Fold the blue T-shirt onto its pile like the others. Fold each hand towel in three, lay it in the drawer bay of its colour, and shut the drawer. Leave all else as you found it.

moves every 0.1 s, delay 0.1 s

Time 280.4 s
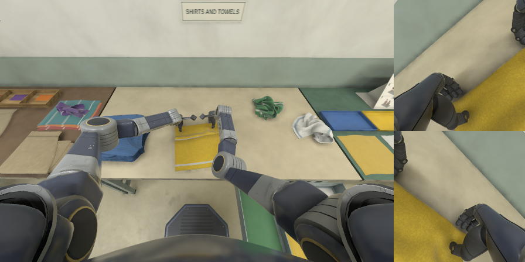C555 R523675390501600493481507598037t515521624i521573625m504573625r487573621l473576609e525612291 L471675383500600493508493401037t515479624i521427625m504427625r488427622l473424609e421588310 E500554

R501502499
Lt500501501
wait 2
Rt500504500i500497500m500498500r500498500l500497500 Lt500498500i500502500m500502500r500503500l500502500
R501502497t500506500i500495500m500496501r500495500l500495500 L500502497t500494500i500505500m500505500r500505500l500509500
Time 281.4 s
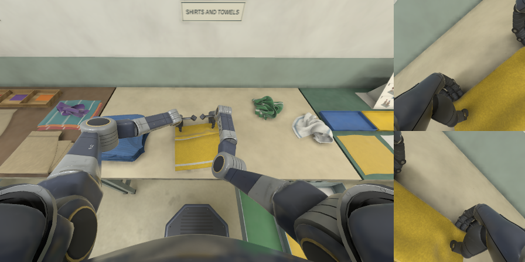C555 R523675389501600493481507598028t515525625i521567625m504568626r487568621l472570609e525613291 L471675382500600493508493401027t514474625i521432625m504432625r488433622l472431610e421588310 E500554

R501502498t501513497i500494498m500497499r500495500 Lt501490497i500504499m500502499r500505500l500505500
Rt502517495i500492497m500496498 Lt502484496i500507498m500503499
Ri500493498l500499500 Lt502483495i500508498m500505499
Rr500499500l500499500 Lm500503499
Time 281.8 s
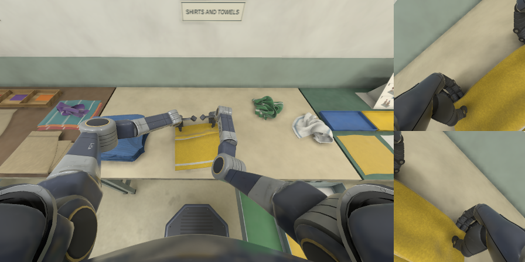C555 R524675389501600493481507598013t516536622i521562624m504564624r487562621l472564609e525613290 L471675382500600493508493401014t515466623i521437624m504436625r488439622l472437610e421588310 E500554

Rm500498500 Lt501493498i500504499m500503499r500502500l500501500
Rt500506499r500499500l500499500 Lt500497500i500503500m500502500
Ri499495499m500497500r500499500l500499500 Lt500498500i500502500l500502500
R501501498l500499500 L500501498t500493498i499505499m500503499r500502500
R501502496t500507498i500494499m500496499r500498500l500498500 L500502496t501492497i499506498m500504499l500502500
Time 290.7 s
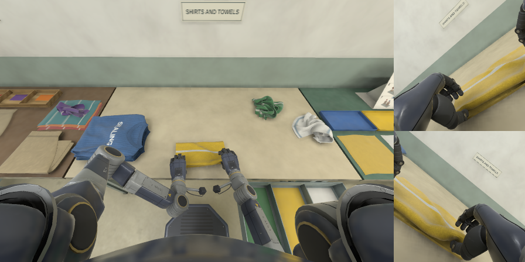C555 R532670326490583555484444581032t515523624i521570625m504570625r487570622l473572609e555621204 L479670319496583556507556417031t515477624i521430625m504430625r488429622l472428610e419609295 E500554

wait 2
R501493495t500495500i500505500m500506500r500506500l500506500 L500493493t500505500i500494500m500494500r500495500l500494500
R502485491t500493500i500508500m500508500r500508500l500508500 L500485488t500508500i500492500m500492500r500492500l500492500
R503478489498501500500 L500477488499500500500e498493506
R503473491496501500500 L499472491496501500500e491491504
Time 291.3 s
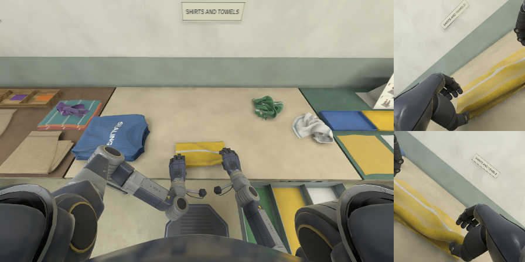C555 R533665323490583555484444581043t515518624i521576625m504576625r487577622l473579610e558619202 L479666316496583556507556417043t515482624i521424625m504424625r488423622l472421610e419608295 E500554

R502474501494502499500 L498475502493501500500e480489498
R499480511492502498500 L497481513492501500500e477485499
R495483516490502498500 L495484519490502500500
R494485520488502498500 L493485524488503500500
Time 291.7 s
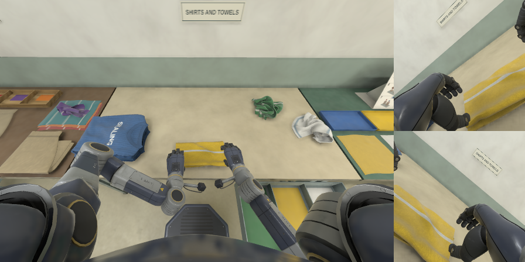C555 R533655325493588546486453587047t515516624i521578625m504578625r487578622l473580609e578618209 L478656318497589546505546411047t515484624i521422625m504422625r488421622l472420610e412603296 E500554

R494486524487502498500 L493486528487503500500
R495490526486502498500 L495489529487502499500
R497494526486502498500 L497493528487502499500e487476504
R499496526486502498500 L498495529487501500500e493477507
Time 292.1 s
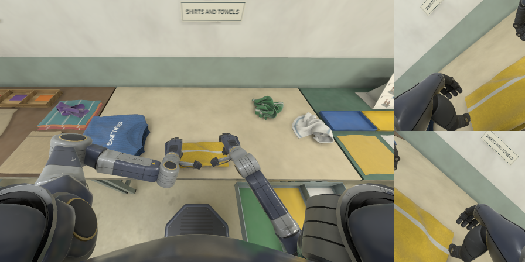C555 R531651336496596527488473595047t515516624i521578625m504578625r487578622l473580609e574628227 L476651330498596527502527404047t515484624i521422625m504422625r488421622l472420610e402591297 E500554

R500497527486502498500 L500497531486501500500e497479508
R499499529486501498500 L500498532486502499500e500480509
R499499529487501498500 L500498532487501499500e503482510
R499497525490501499500 L500498527490501499500e505486509
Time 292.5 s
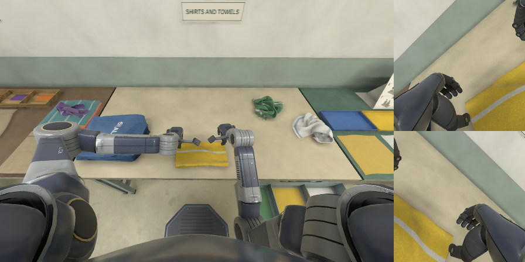C555 R531650347499600505489495599047t515516624i521578625m504578625r487578622l473580609e541633246 L476650344499600506500506400047t515484624i521422625m504422625r488421622l472420610e400581301 E500554

R500497518494501499500 L501498519493501500500
R501498508497500499500 L501499508
hold
L500499498500500500500
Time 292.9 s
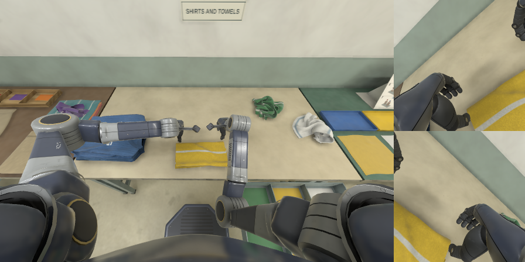C555 R531650353500600495490504599047t515516624i521578625m504578625r487578622l473580609e527628259 L476650350499600497499497400047t515484624i521422625m504422625r488421622l472420610e402577303 E500554

hold
hold
hold
hold
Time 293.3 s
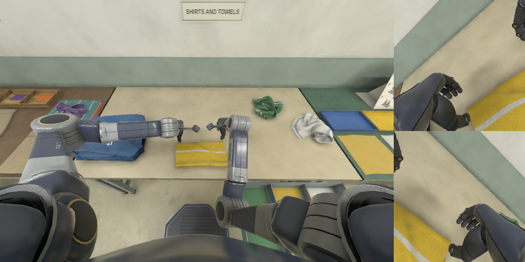C555 R531650354500600496490504599047t515516624i521578625m504578625r487578622l473580609e527628260 L476650350499600497499497400047t515484624i521422625m504422625r488421622l472420610e402577304 E500554

hold
L501500498
R500499499 L501500499
hold
hold
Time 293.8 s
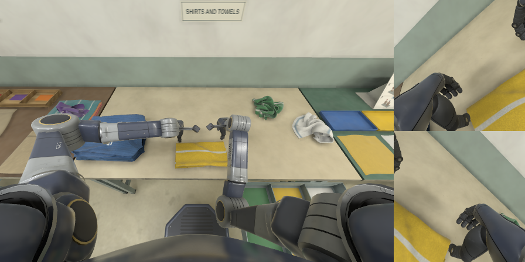C555 R531650354500600496490504599047t515516624i521578625m504578625r487578622l473580609e527628260 L476650350499600497499497400047t515484624i521422625m504422625r488421622l472420610e402577304 E500554

R500500498t500501500m500499500r500499500 L501500498t500499500m500501500r500501500l500499500
R500501493501501500500t500510500i500491500m500490500r500491500l500492500 L502501493t500490500i500509500m500509500r500509500l500507500
R500504487t500512500i500488500m500488500r500488500l500489500 L503503488t500488500i500512500m500512500r500512500l500510500
R499507480501502500500t500511500i500488500m500487500r500488500l500490500 L504506482501500500500t500489500i500512500m500512500r500512500l501510499
R499511475501503500500t500501500i500499500m500499500r500495500l500494500 L505509477t500501500i500501500m500501500r500506500l501507499
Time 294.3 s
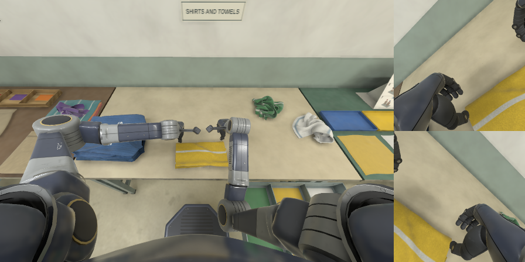C555 R530651351500600497491503600031t515524624i521570625m504570626r487570622l473573610e530630256 L477651348499600497499497400031t515476624i521430625m504430625r488429622l472426610e402578303 E500554

R498514475501503500500t501506499i500497499m500498499r500496500l500495500 L505513477501499499500t501495499i500503499m500501499r500504500l500506500e502511497
R499517477501503500500t500503500i500496500m500497500 L504516479502499499500t500498500i500504500m500503500
R500520481501504500500i500496500m500496500 L503520482i500504500
R500523486501504501500t500498500i500501500m500499500 L503524485501500500500t500498501
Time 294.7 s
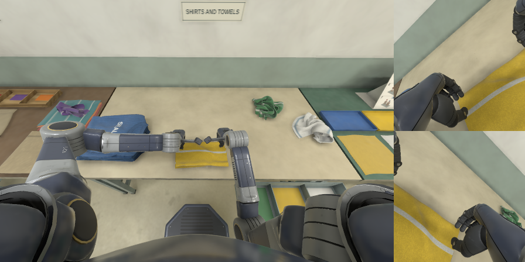C555 R530657341501600499496501600018t516531624i521564625m504564625r487563622l473566610e543633244 L479657339500600499500499400021t515471624i521436625m504435625r488437622l472435609e403584302 E500554

R499526491501503501500t500506498i500498499m500498499 L502526491t500497500i500501500e506515497
R499527495501502500500t500501500i500499500m500499500 L501526497501500500500t501490498i500505499m500502499e507512498
R500523498t500504500i500498500m500498500 L500521500t500497500i500501500m500501500
R500516499t501508498i500496499m500497499 L500515499t499502500i500499500
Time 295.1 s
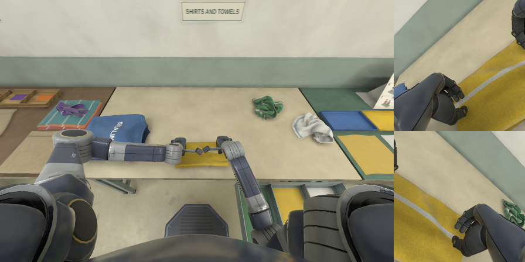C555 R529668337500600500501500600013t515534623i521562625m504561625r487563622l473565610e556633239 L479668335500600500500500400013t516467624i521439625m504438625r488437622l472435609e405590300 E500554

R500508498t501514495i500493498m500496498 L500507499t499504501
Rt499495501i500501501m500502500 Lm500499500
Ri500504502m500504501 L500500499
hold
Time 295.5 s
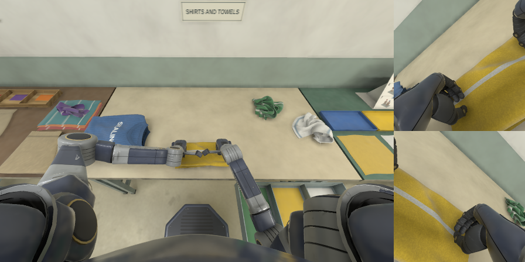C555 R529673337500600501501499600002t516542621i521558624m504559624r487563622l473565610e557633238 L479672335500600500500500400014t515468624i521439625m504438625r488437622l472435609e405593299 E500554

hold
Rt500498501i500502500m500501501
Lt500501500
Ri500502500
hold
L500500499
R501501500i500501501 L500501499
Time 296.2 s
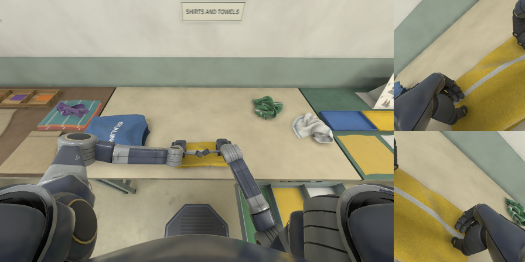C555 R529672337500600501501499600016t515532624i521562625m504562625r487563622l473565610e557633238 L479672335500600500500500400015t515468624i521439625m504438625r488437622l472435609e405593299 E500554

hold
Rt501499501 Lt500501501i500499501
R500500499t501499500
Ri500501500
hold
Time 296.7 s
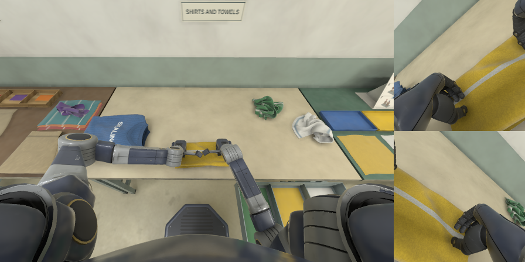C555 R529673337500600501501499600016t515531624i521562626m504562625r487563622l473565610e557633238 L479673335500600500500500400015t515468625i521438626m504438625r488437622l472435609e405593299 E500554

L500501499t500502500m499500500
Rm500502501
R500500498
R499501495 L499500495
R498501490 L498500491m500500501
